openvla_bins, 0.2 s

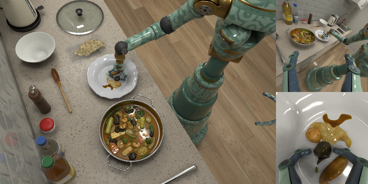R -106 -63 1177, -17 82 54, -97 -23 5, 36, tips 0 -24 84, 0 23 84. L 393 53 732, -82 -21 53, 31 -94 11, 83, tips 0 50 96, 0 -49 97. Camera 1027, 6 -46 -89

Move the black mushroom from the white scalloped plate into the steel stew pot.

128 128 128 128 128 128 107 128 129 128 128 126 128 128 128 128 128 128 128 255 128 128 128 128 128 128
